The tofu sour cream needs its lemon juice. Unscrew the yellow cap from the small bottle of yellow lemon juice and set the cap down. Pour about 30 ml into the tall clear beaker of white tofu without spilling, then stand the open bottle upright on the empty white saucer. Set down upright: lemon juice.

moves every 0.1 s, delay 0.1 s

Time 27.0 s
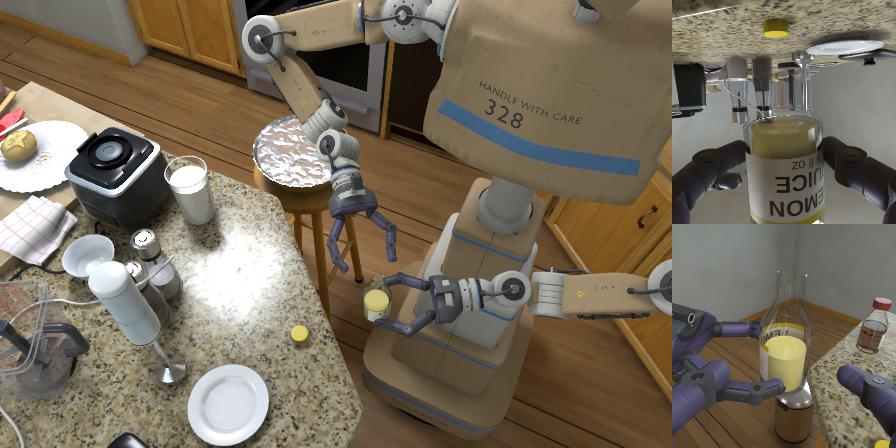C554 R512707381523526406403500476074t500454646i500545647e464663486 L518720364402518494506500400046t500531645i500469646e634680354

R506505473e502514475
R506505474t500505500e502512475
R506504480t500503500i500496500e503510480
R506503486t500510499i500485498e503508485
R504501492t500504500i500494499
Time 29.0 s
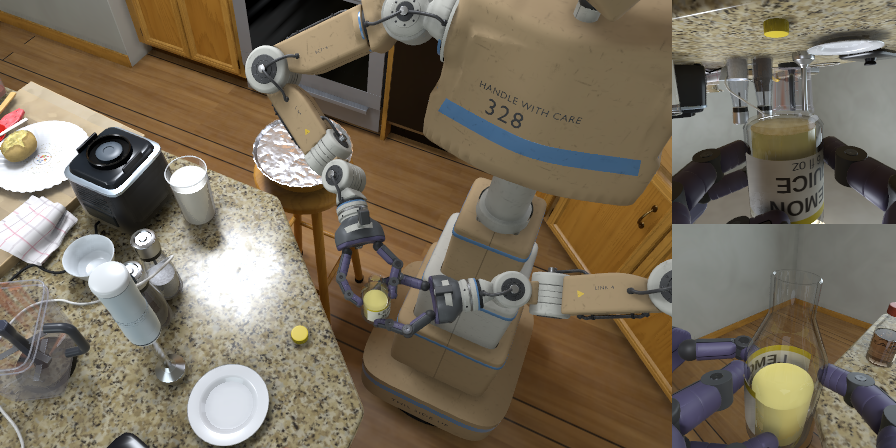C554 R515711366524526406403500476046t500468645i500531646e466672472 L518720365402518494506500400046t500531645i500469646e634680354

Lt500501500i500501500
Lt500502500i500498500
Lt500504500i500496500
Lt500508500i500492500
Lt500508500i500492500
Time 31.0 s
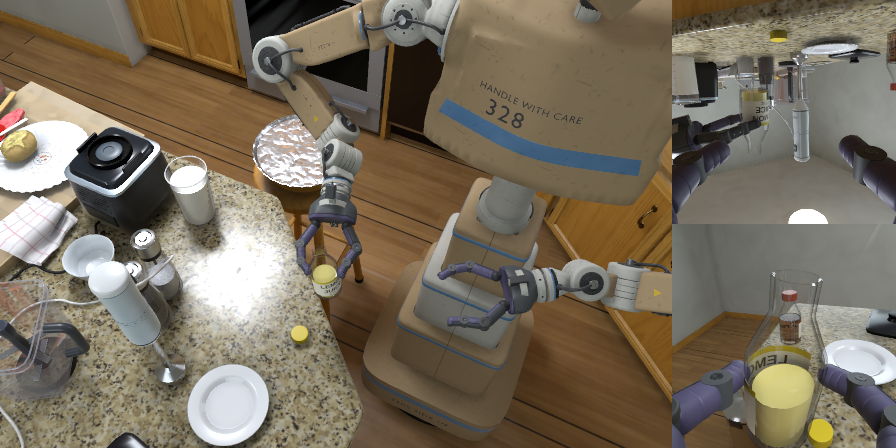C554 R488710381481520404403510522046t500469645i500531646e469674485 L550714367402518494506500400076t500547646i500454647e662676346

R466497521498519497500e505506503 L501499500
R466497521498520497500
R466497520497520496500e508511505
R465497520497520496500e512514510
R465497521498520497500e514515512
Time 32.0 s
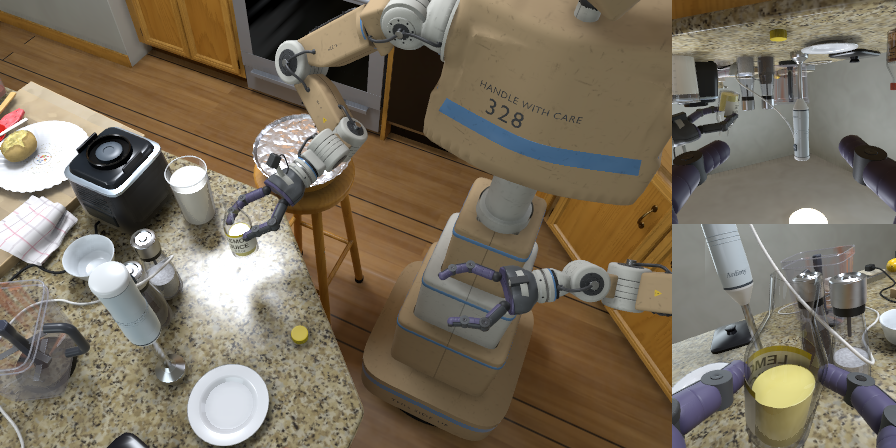C554 R449708402427520435440525576046t500469645i500531646e479683494 L550714366402518494506500400076t500547646i500454647e661676346

R465496520497519497500e522523499
R466496520497519496500e523523495
R469496518495517496500e521521492
R476497515493514496500e518516492
R481497512490511496500e514512495
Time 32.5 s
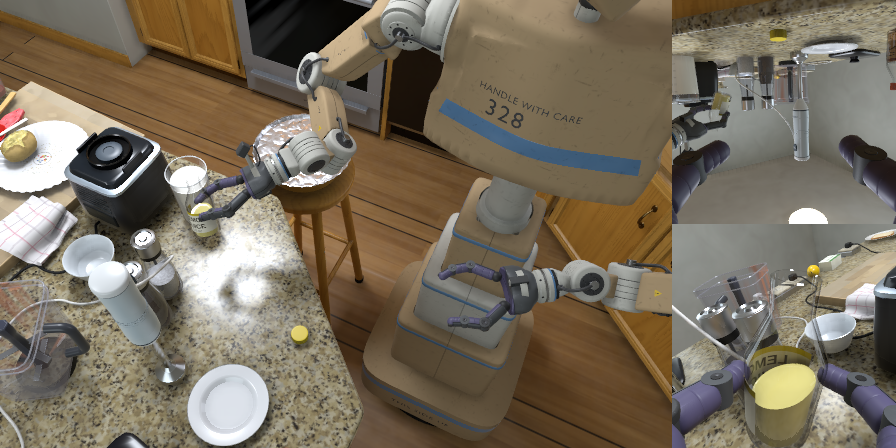C554 R430708413411523461469534589046t500469645i500531646e489694494 L550714366402518494506500400076t500547646i500454647e661676346

R488497509487507496500e509506500
R495498506484504495500
R499498505482502495500
R500497504482500496500
R500498505482500496500
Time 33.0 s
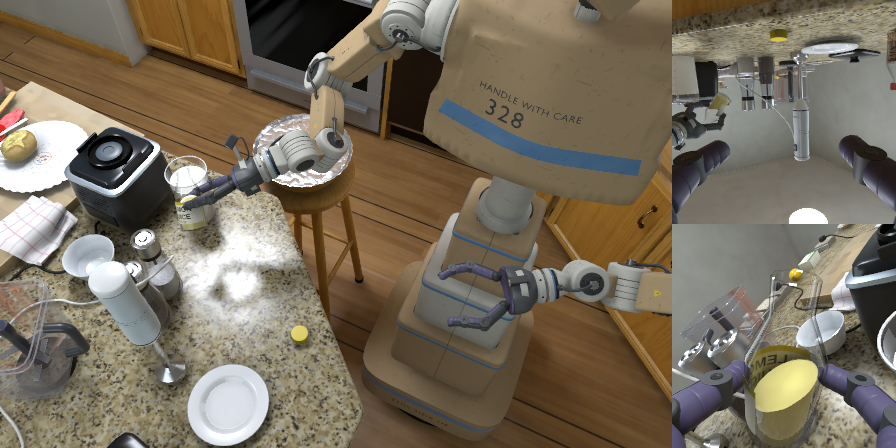C554 R425708417409521463482559578046t500469645i500531646e493696496 L550714367402518494506500400076t500547646i500454647e661676346

R500499506482500496500
R500500506484500497500
R500500506486500498500
R501499504490500498500
R501498503493500499500e508503503
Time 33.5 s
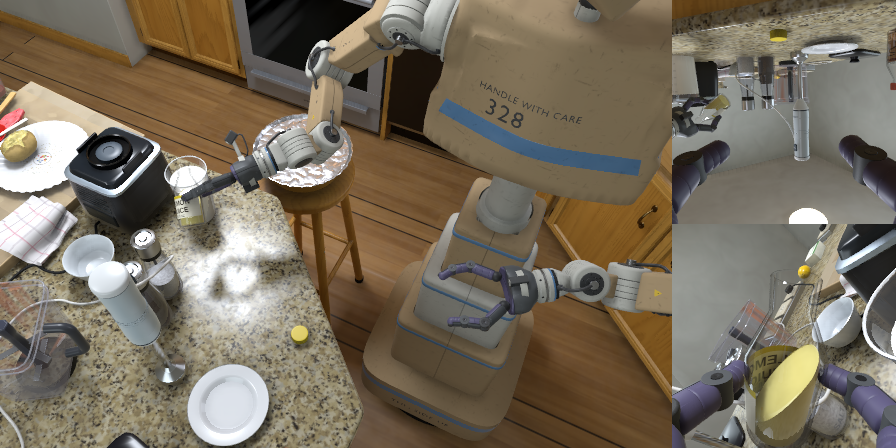C554 R424708419411515458486581557046t500469645i500531646e494693503 L550714366402518494506500400076t500547646i500454647e661676346

R501498502496500499500e510506502
hold
R502498501
hold
hold
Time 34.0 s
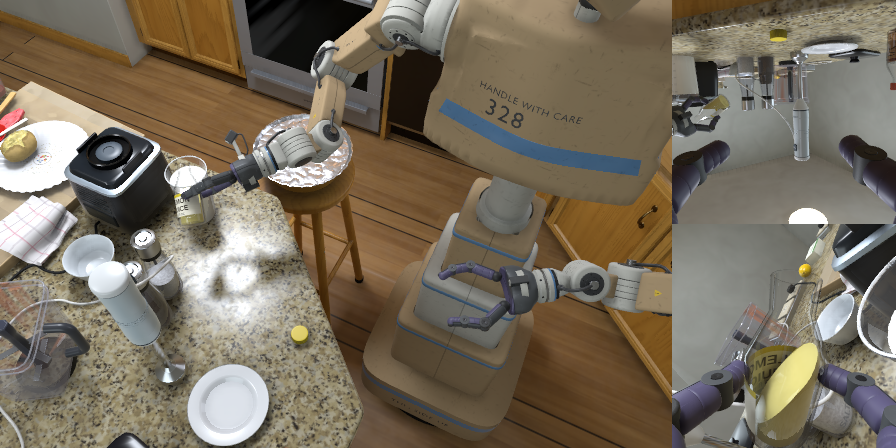C554 R424708420411515457488584554046t500469645i500531646e497694504 L550714366402518494506500400076t500547646i500454647e661676346

hold
hold
L503499500
hold
hold
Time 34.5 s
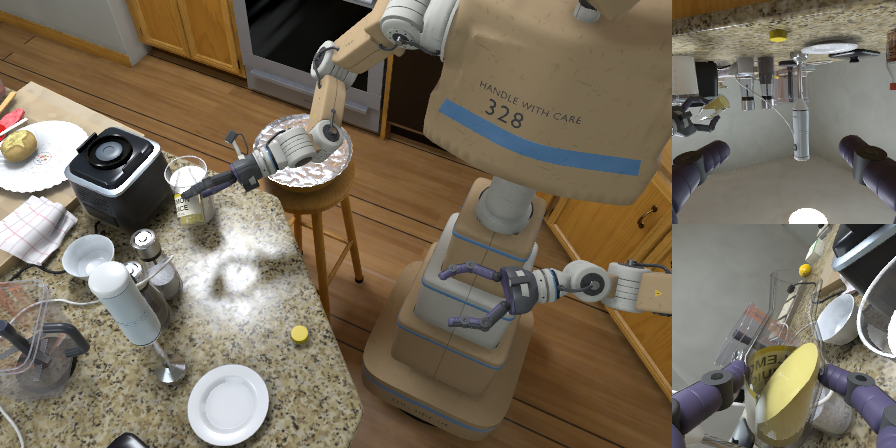C554 R424708420411515457488583554046t500469645i500531646e497694504 L550714366402518494506500400076t500547646i500454647e662676346

hold
R501497500497500500500e512508499
R501497501495500499500e527516497
R500497503491500498500e547526491
R499497504488500498500e560532479
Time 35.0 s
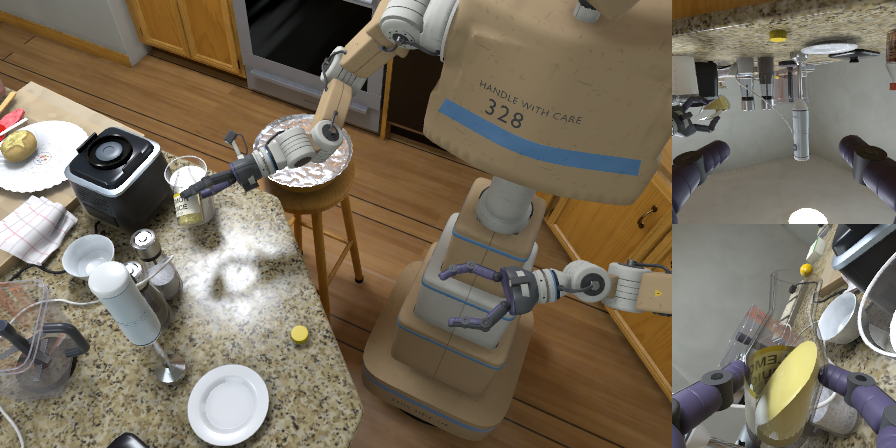C554 R424708420411513456489586549046t500469645i500531646e502697503 L550714366402518494506500400076t500547646i500454647e662676346

R499498506485500497500e567532462
R500498506484500497500e560524449
R501498505485500497500e547516445
R501497503487499498500e530508450
R500496503489499498500e518503456 L501499501
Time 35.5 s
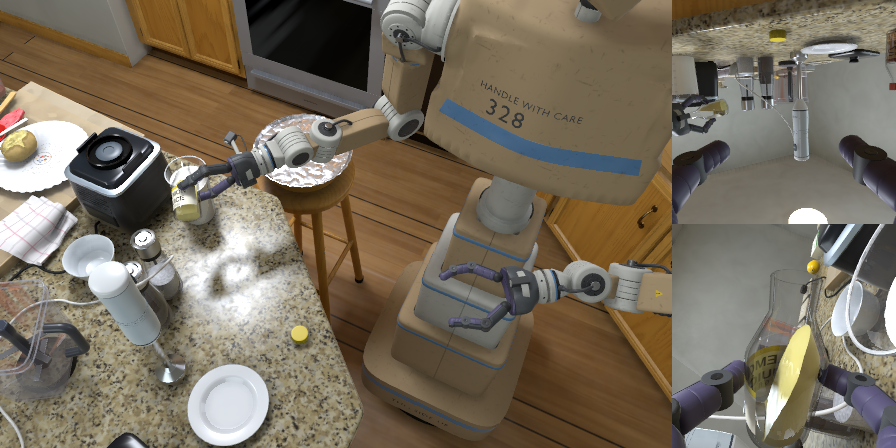C554 R423707422412507454494597525046t500469645i500531646e533711483 L550714366402518494506500400076t500547646i500454647e662676346

R501495502491500498500e512500460
R501494501492500498500e508499463
R502494501493500498500e504498467
R502496500495500499500e502498479
Re500499493
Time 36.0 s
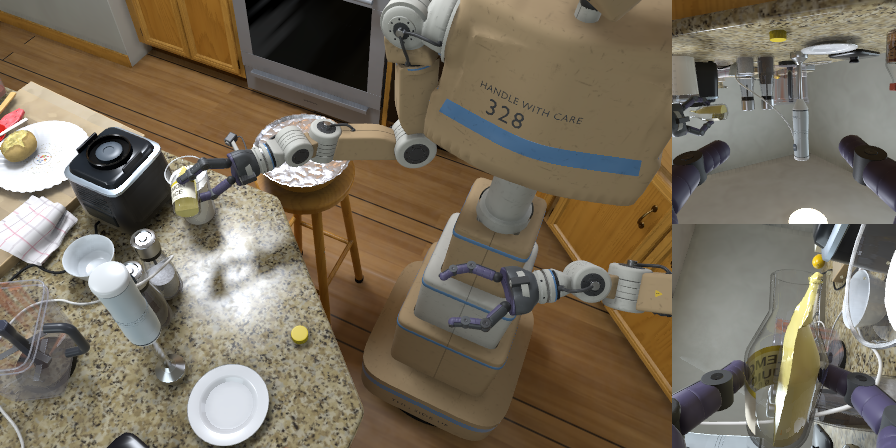C554 R423706422412503453498600509046t500469645i500531646e540711462 L550714366402518494506500400076t500547646i500454647e662676346

hold
hold
hold
hold
hold
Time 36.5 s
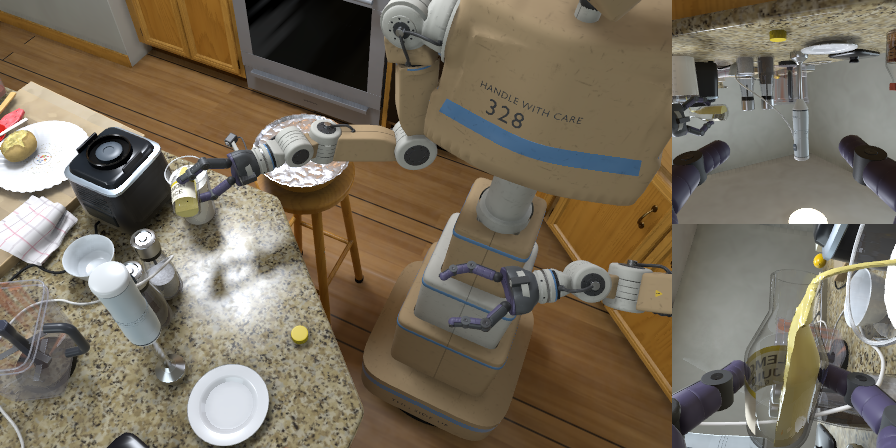C554 R423706422412502453498600509046t500469645i500531646e540711461 L550714366402518494506500400076t500547646i500454647e662676346

hold
hold
hold
hold
hold
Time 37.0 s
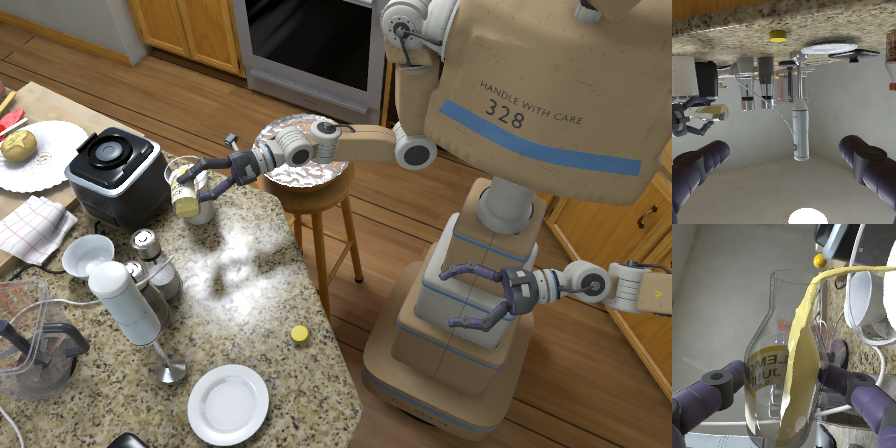C554 R423706422412502453498600509046t500469645i500531646e540711461 L550714366402518494506500400076t500547646i500454647e662676346

hold
hold
hold
hold
hold
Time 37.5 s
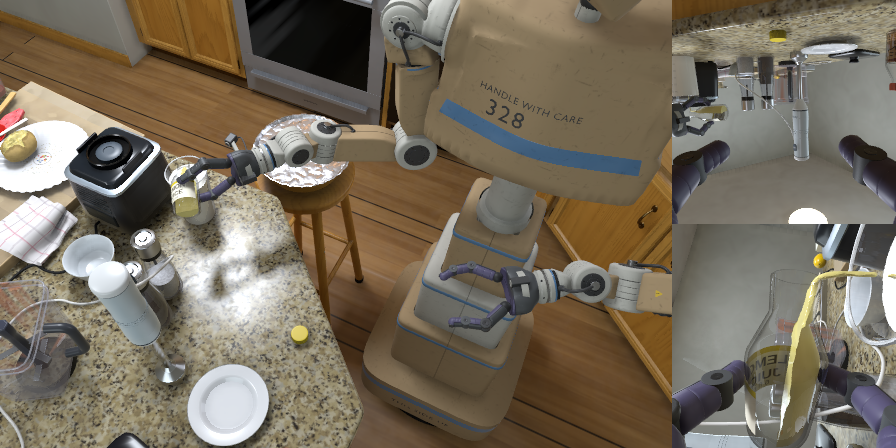C554 R423706422412502453498600509046t500469645i500531646e540711461 L550714366402518494506500400076t500547646i500454647e662676346

hold
hold
hold
hold
hold
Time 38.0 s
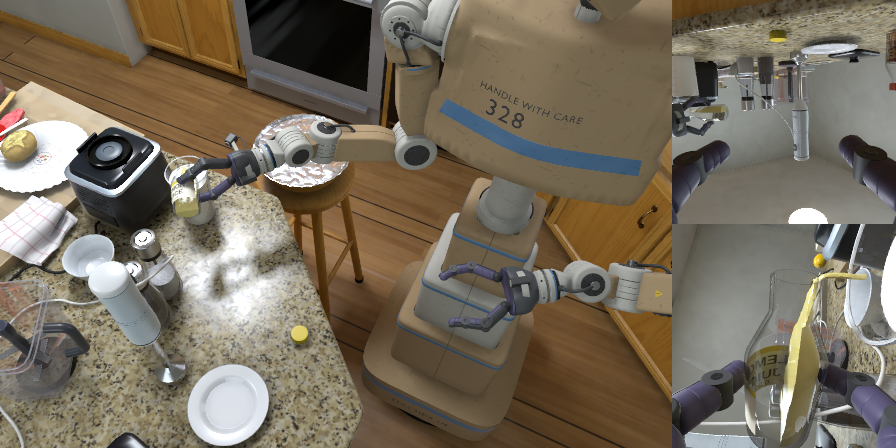C554 R423706422412502453498600509046t500469645i500531646e540711461 L550714366402518494506500400076t500547646i500454647e662676346

hold
hold
R501498501502500500500
R501499501504500501500
R501500500507500502500e499500504
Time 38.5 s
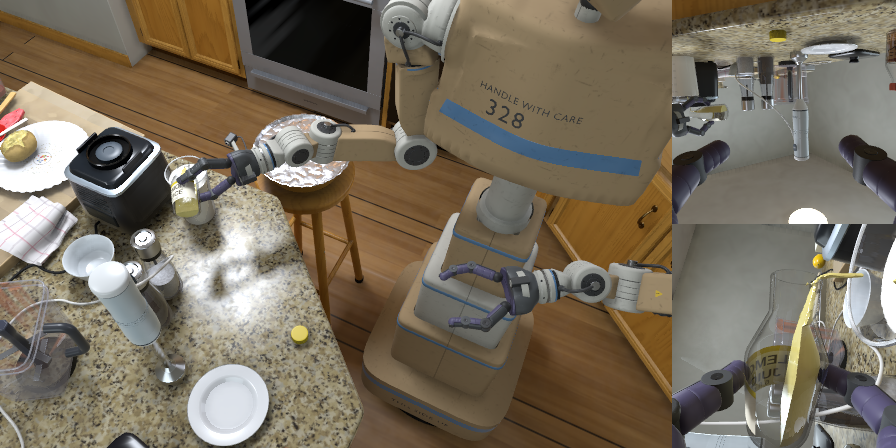C554 R423706422412503453498599511046t500469645i500531646e540711461 L550714366402518494506500400076t500547646i500454647e662676346

R502501498511500503500e498501509
R502501498515500504500
R502502498517500504500
R502502496518500504500
R502502495519500504500
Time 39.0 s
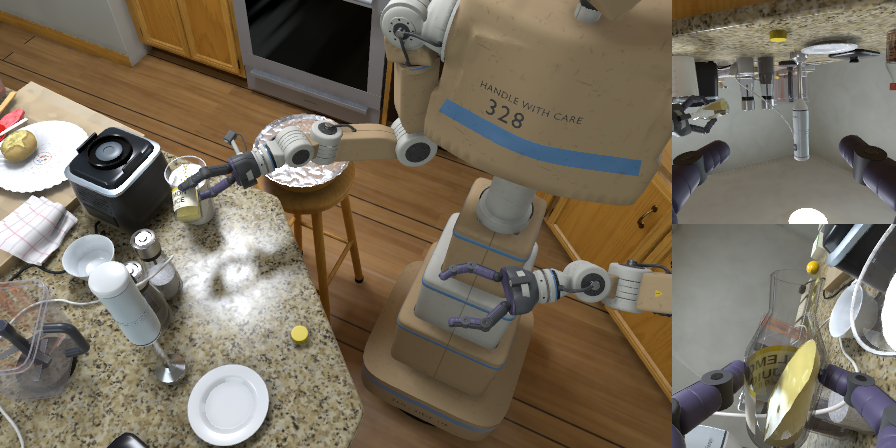C554 R423708421411509455492593535046t500469645i500531646e540711463 L550714366402518494506500400076t500547646i500454647e662676346

R503500495519500504500
R503498495519500505500e499500498
R503497493518500505500e496501505
R502497493519500504500e494501507
R503497494518500504500e496500499
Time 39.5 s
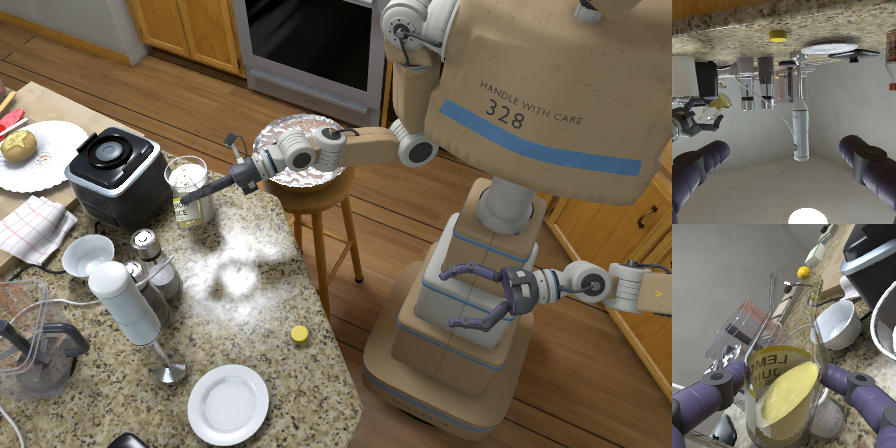C554 R424708417410517459484574566046t500469645i500531646e540711463 L550714366402518494506500400076t500547646i500454647e662676346

R503497494518500504500
R502497495519500504500e498499490
R502497497519500505500e494500498
R502498498518500505500
R501499499518500504500
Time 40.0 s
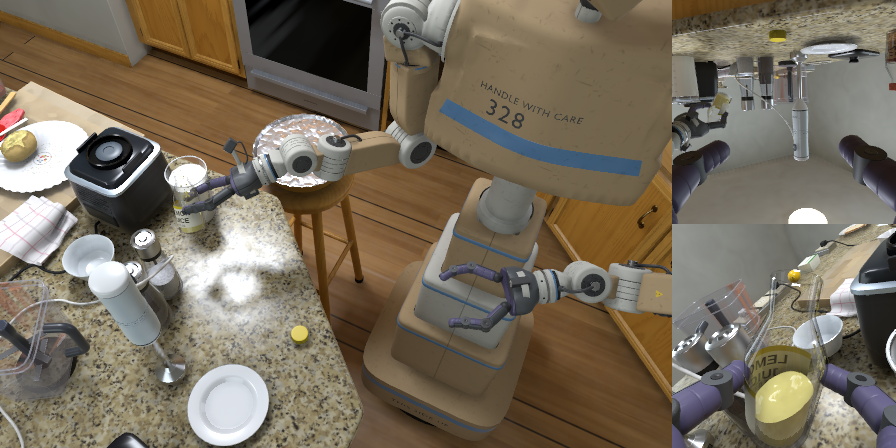C554 R425708415409523467479544587046t500469645i500531646e538711462 L550714366402518494506500400076t500547646i500454647e662676346

R501499499516500504500
R501499500514500503500
R501498500510500502500
R501498500506500502500
R501499501503501501500
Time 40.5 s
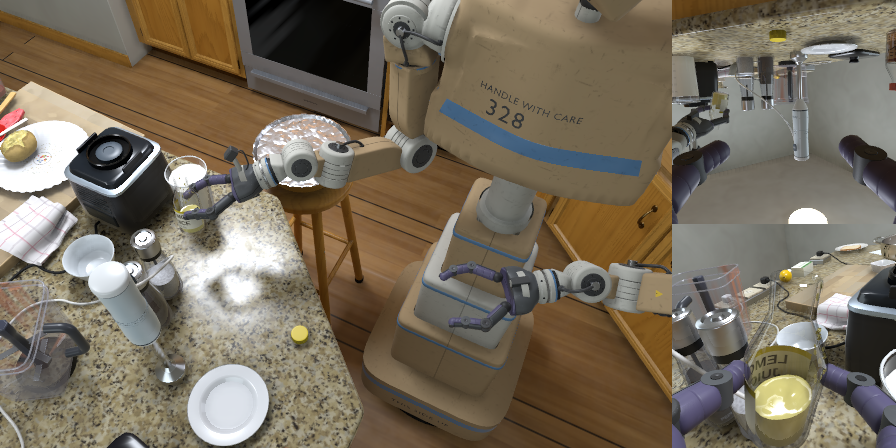C554 R425708414407525472477520595046t500469645i500531646e538711458 L550714366402518494506500400076t500547646i500454647e662676346

hold
hold
hold
hold
hold
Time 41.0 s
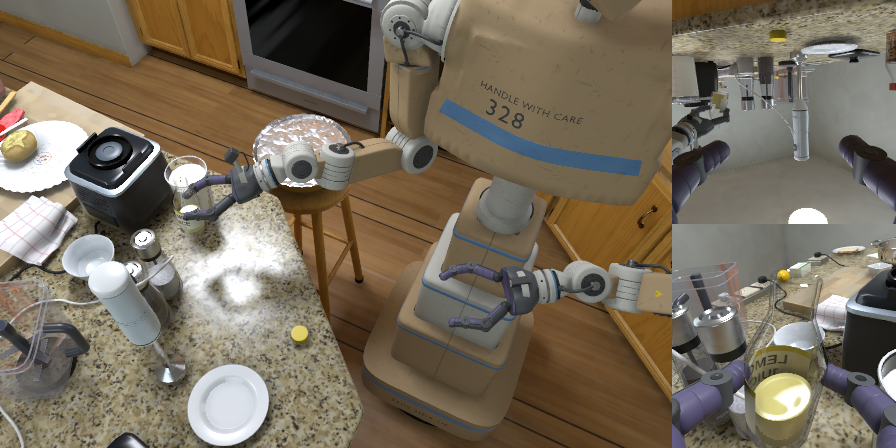C554 R425708414407526474478518596046t500469645i500531646e538711457 L550714366402518494506500400076t500547646i500454647e662676346

R500498502
hold
hold
hold
hold
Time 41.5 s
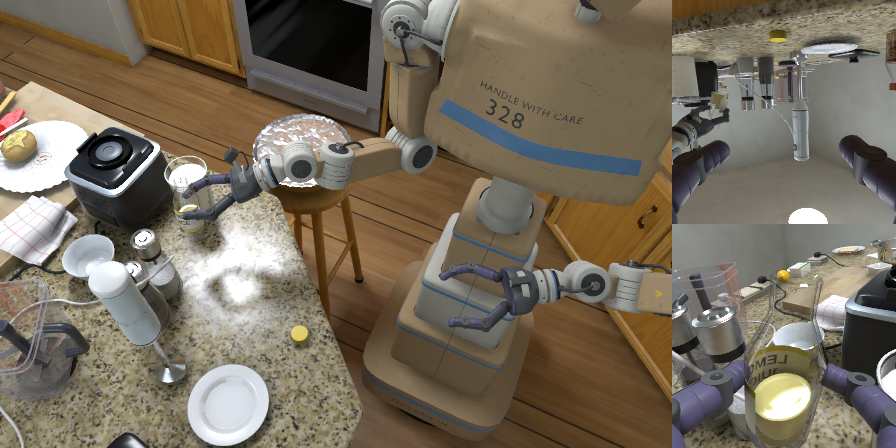C554 R425708414407526474478518596046t500469645i500531646e538711457 L550714366402518494506500400076t500547646i500454647e662676346

hold
hold
hold
hold
hold
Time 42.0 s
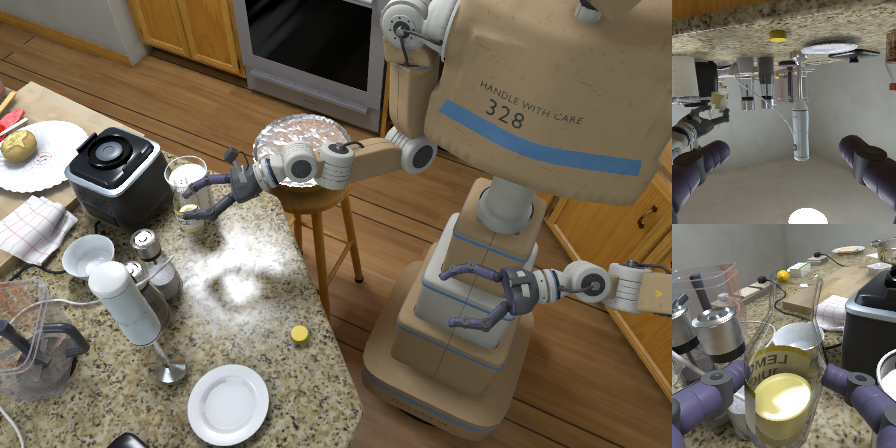C554 R425708414407526474478518596046t500469645i500531646e538711457 L550714366402518494506500400076t500547646i500454647e662676346

hold
hold
hold
hold
hold
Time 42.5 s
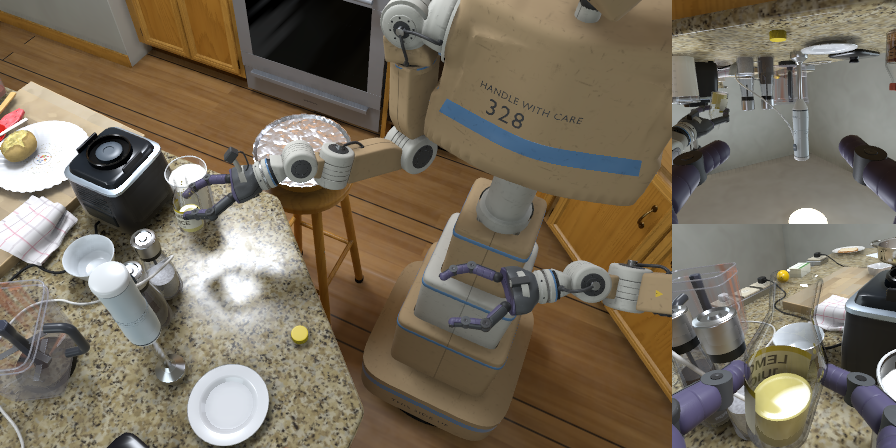C554 R425708414407526474478518596046t500469645i500531646e538711457 L550714366402518494506500400076t500547646i500454647e662676346

hold
hold
hold
hold
hold
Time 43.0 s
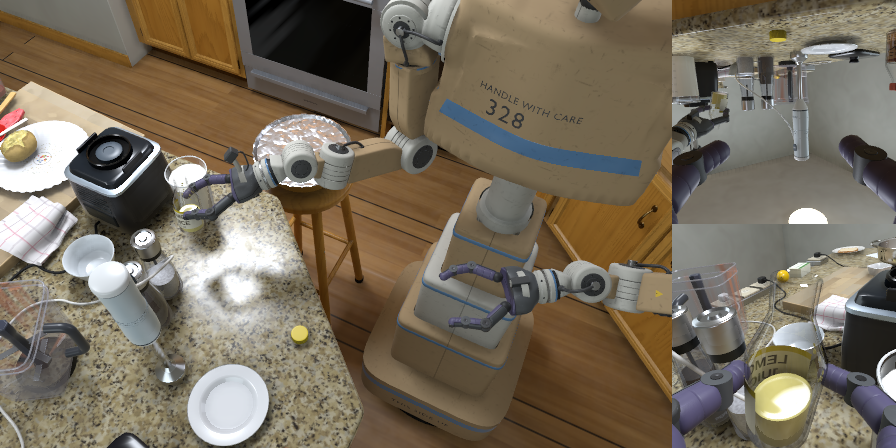C554 R425708414407526474478518596046t500469645i500531646e538711457 L550714366402518494506500400076t500547646i500454647e662676346

hold
hold
hold
hold
hold
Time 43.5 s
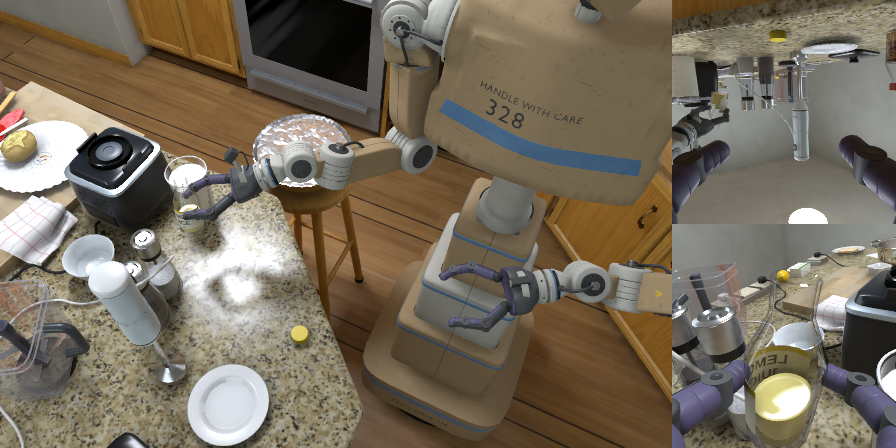C554 R425708414407526474478518596046t500469645i500531646e538711457 L550714366402518494506500400076t500547646i500454647e662676346

R500498500499501499500e496500500
R500498500497503498500e494500498
R499497500495507497500e493499490
R498497500493510496500
R497497499491512495500e491494474
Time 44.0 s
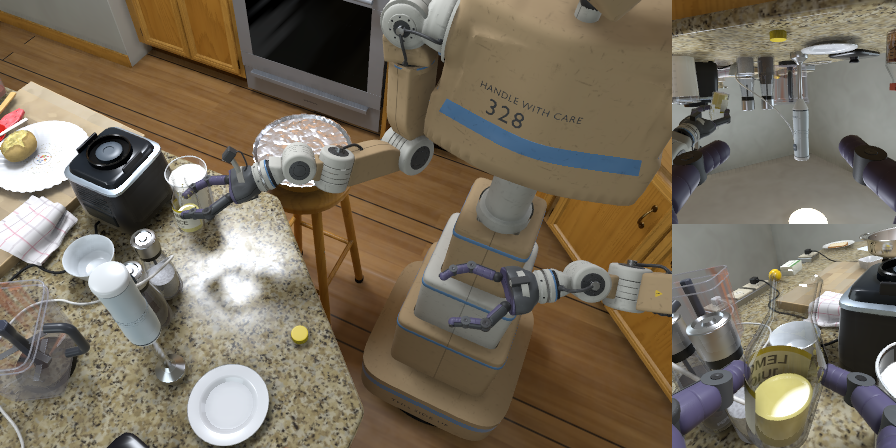C554 R424708414406527479485524596046t500469645i500531646e536711456 L550714366402518494506500400076t500547646i500454647e662676346

R496497498490514494500e488492472
R496496498490515493500e484490471
R497496499489515492500e484488469
R496496499489515493500e484486469
R496496498489515493500e481485472
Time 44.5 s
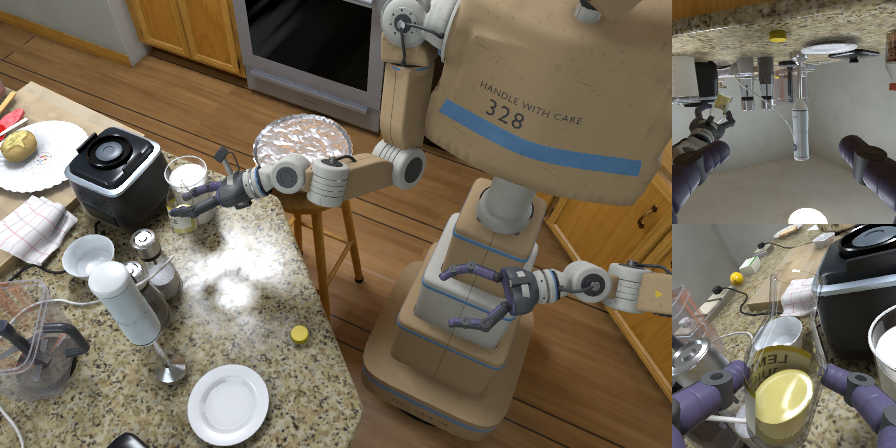C554 R421707414407537497514542590046t500469645i500531646e530706442 L550714366402518494506500400076t500547646i500454647e662676346

R496495500489514493500e482484474
R496495501488513493500
R497497503487510494500
R498498505486507496500
R499498507483504497500
